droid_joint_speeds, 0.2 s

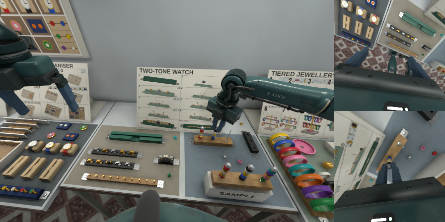R joints 84 55 -86 105 -94 90 107, 451 -254 102, 0 0 -100, -83 -55 0, 14. L joints 114 57 -88 108 -71 106 -126, 402 259 289, 1 0 -100, 0 -100 0, 110. Torso joints 316. Base. Camera 113 -9 493, 76 -9 -64, -11 -99 0

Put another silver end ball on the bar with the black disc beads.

[-0.07, -0.01, 0.09, -0.01, -0.03, 0.05, 2.05, 1.00, 0.00, 0.00, 0.00, 0.00, 0.00, 0.00, 0.00, 0.00, 0.000, 0.000, 0.000, 0.00]
